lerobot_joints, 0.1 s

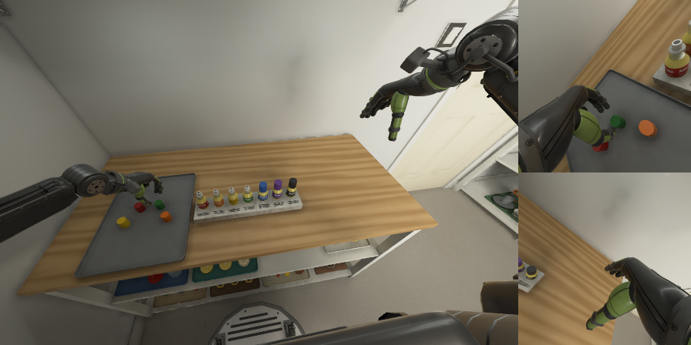R joints 99 75 -68 104 -98 87 -153, 468 -392 1120, 0 0 -100, 100 0 0, 96, tips 15 -12 123, 21 106 124, 4 106 125, -13 107 122, -28 104 102. L joints 75 65 -89 97 71 -43 18, 535 309 853, 0 0 -100, -94 35 0, 38, tips 15 -20 124, 24 -73 125, 6 -73 125, -10 -40 66, -22 -39 59. Torso joints 388. Base. Camera 102 -13 1359, 69 -11 -71, -15 -99 0
{"right_j1.pos": 99.4, "right_j2.pos": 75.5, "right_j3.pos": -68.2, "right_j4.pos": 103.5, "right_j5.pos": -97.6, "right_j6.pos": 86.6, "right_j7.pos": -153.0, "right_grip.pos": 100, "right_thumb_x.pos": 15.0, "right_thumb_y.pos": -12.0, "right_thumb_z.pos": 123.1, "right_index_x.pos": 21.1, "right_index_y.pos": 105.6, "right_index_z.pos": 124.2, "right_middle_x.pos": 4.0, "right_middle_y.pos": 106.3, "right_middle_z.pos": 125.3, "right_ring_x.pos": -12.5, "right_ring_y.pos": 106.7, "right_ring_z.pos": 121.6, "right_little_x.pos": -28.1, "right_little_y.pos": 104.4, "right_little_z.pos": 102.2, "left_j1.pos": 75.4, "left_j2.pos": 64.7, "left_j3.pos": -88.7, "left_j4.pos": 96.8, "left_j5.pos": 71.3, "left_j6.pos": -43.3, "left_j7.pos": 18.0, "left_grip.pos": 39, "left_thumb_x.pos": 15.0, "left_thumb_y.pos": -20.3, "left_thumb_z.pos": 124.0, "left_index_x.pos": 23.6, "left_index_y.pos": -72.7, "left_index_z.pos": 125.1, "left_middle_x.pos": 5.8, "left_middle_y.pos": -73.1, "left_middle_z.pos": 124.6, "left_ring_x.pos": -9.6, "left_ring_y.pos": -40.1, "left_ring_z.pos": 65.9, "left_little_x.pos": -21.6, "left_little_y.pos": -39.4, "left_little_z.pos": 59.0, "t1.pos": 388.5, "forward.pos": 0.0, "left.pos": 0.0, "turn_left.pos": 0.0}

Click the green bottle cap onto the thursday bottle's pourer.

{"right_j1.pos": 99.4, "right_j2.pos": 75.4, "right_j3.pos": -68.2, "right_j4.pos": 103.5, "right_j5.pos": -97.6, "right_j6.pos": 86.6, "right_j7.pos": -153.0, "right_grip.pos": 100, "right_thumb_x.pos": 14.9, "right_thumb_y.pos": -12.0, "right_thumb_z.pos": 123.1, "right_index_x.pos": 21.1, "right_index_y.pos": 105.6, "right_index_z.pos": 124.3, "right_middle_x.pos": 3.9, "right_middle_y.pos": 106.3, "right_middle_z.pos": 125.3, "right_ring_x.pos": -12.6, "right_ring_y.pos": 106.7, "right_ring_z.pos": 121.6, "right_little_x.pos": -28.2, "right_little_y.pos": 104.3, "right_little_z.pos": 102.2, "left_j1.pos": 74.4, "left_j2.pos": 64.5, "left_j3.pos": -88.9, "left_j4.pos": 96.5, "left_j5.pos": 70.4, "left_j6.pos": -42.3, "left_j7.pos": 18.5, "left_grip.pos": 39, "left_thumb_x.pos": 14.5, "left_thumb_y.pos": -19.9, "left_thumb_z.pos": 124.1, "left_index_x.pos": 23.5, "left_index_y.pos": -72.7, "left_index_z.pos": 125.1, "left_middle_x.pos": 5.8, "left_middle_y.pos": -73.9, "left_middle_z.pos": 124.6, "left_ring_x.pos": -9.6, "left_ring_y.pos": -40.4, "left_ring_z.pos": 65.4, "left_little_x.pos": -21.4, "left_little_y.pos": -39.4, "left_little_z.pos": 58.4, "t1.pos": 388.5, "forward.pos": -0.1, "left.pos": 0.2, "turn_left.pos": 0.0}
